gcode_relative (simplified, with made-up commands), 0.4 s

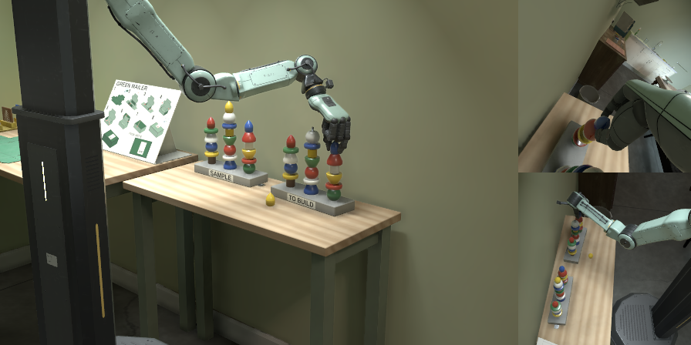R 545 -468 207, 1 0 -100, -26 -97 0, 12, tips 18 34 148, 21 76 150, 9 54 76, -13 51 68. Camera -1238 -1545 738, 76 59 -28, 61 -79 0

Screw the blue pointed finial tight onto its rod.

G91 G1 X-1.0 Y-0.3 Z0.8 A-0.1 B-0.3 C-12.8 S0.0
M100 (thumb) 1.5 -0.5 0.9
M100 (ring) 0.0 1.0 0.1
